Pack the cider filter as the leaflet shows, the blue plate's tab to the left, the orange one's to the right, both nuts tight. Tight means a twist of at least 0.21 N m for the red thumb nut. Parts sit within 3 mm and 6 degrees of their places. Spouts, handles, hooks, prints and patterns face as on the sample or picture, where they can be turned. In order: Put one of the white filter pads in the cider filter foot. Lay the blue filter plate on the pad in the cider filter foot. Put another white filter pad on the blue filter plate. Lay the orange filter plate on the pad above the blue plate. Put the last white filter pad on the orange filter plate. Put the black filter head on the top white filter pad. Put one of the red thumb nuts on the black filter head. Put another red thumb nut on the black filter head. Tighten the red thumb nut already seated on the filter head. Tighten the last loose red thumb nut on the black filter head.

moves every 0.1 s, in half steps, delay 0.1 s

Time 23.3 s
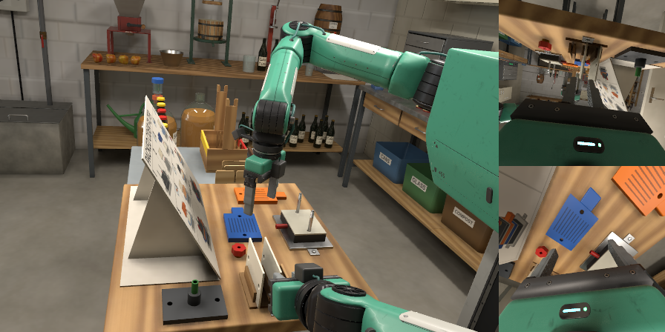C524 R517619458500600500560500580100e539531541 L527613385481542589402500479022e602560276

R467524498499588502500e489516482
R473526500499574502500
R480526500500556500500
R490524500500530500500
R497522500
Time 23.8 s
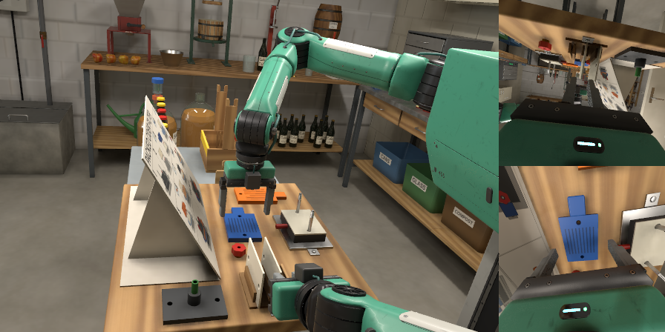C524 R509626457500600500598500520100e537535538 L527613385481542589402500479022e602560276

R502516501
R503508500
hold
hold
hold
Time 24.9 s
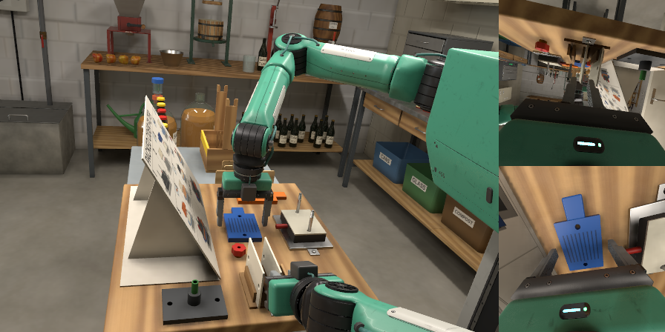C524 R509634458500600500599500515100e536539537 L526616390481542589402501479022e598562279

R502506501500500503460 L497508518
R503500502502500501460 L501502508
R503498500500500500460
R503498500500500500490
R502498501500500500490 L502498501
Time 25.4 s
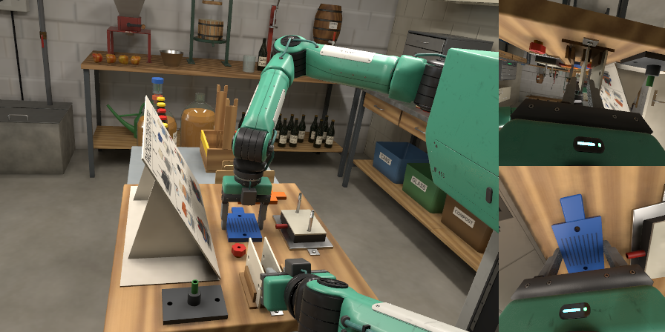C524 R509636458499600500599500515079e535540537 L525618394481542589402501479022e594564281

R502498501500500500490 L502498501500500500478
hold
hold
hold
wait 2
R502492501
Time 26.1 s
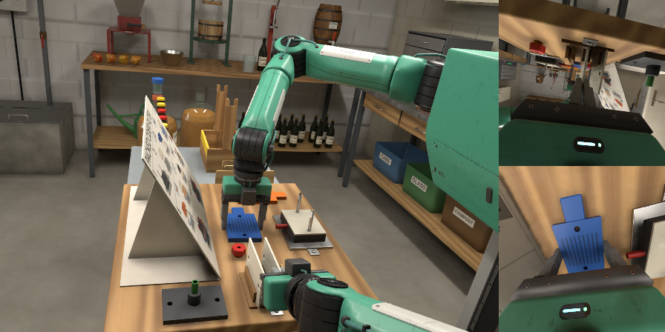C524 R509636458500600500599500515079e535540537 L525618394481542589402501479003e594564281

R502486501
R504476501500496500500
R507468500500486500500
R514462501500460500500e503476502
R523460502500434500500e505474506
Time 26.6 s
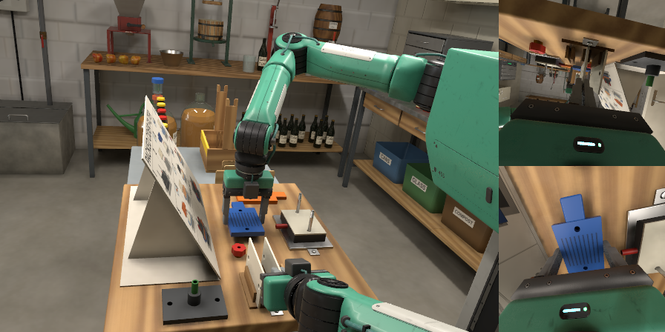C524 R510631458500600500597500523079e536538538 L525618394481542589402501479003e594564281

R530462503500416500500e507476508
R533462502500408500500
R533464502500408500500
R533462502500408500500
R533462502501406498500e507478508
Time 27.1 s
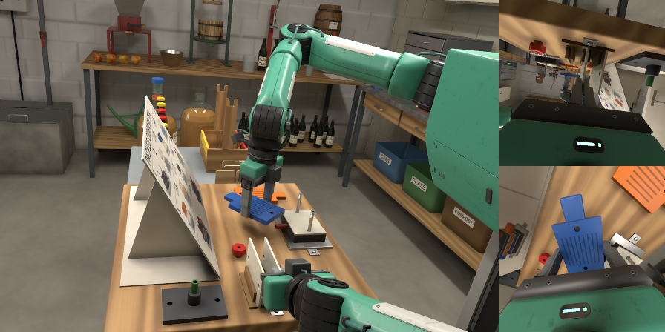C524 R517621458500600500553500585079e538532541 L525618394481542589402501479003e594564281

R533462502501406498500e507476508
R532462504500406500500e508480506
R533464502500408500500e509484512
R536470502500408500500e506486505
R538476503500408500500e507490508
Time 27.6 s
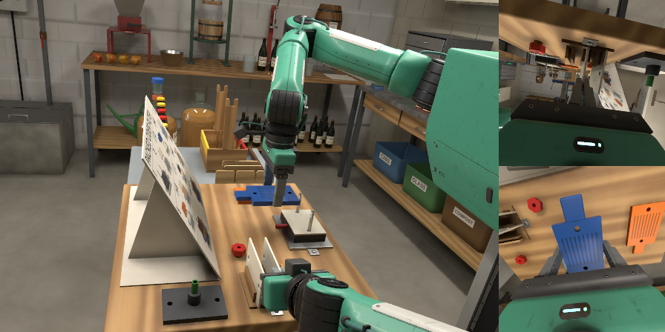C524 R526612458500600500472500596079e541526544 L525618394481542589402501479003e594564281

R542484504500406500500e507492508
R546490505500406500500
R548496503501408498500
R548498503501406498500
R548500503500408500500e500498500
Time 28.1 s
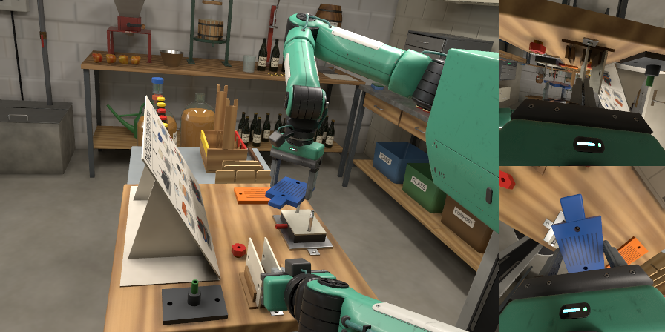C524 R537609459500600501409500542079e543525546 L525618394481542589402501479003e594564281

R548500503498414499500e501494498
R538502503498430499500
R528508503501450498500
R514510501500474500500
R507512500
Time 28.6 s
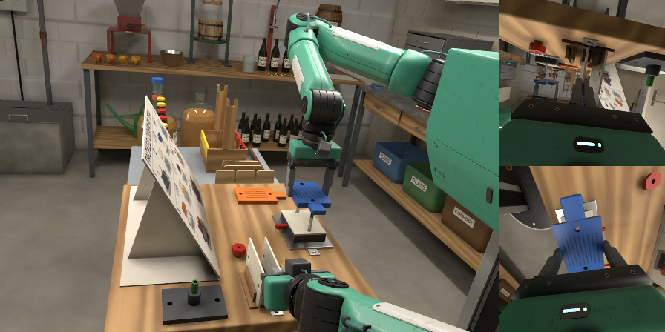C524 R546610459500600501402501481079e543525546 L525618394481542589402501479003e594564281

R502508501
hold
hold
hold
R503504500
R503512500
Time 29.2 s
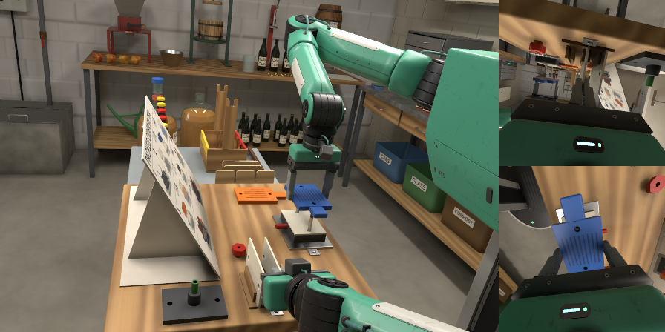C524 R546612459500600500402500480079e543526546 L525618394481542589402501479003e594564281

R503518500
R502522501
R502524501
R503522500
R503512500
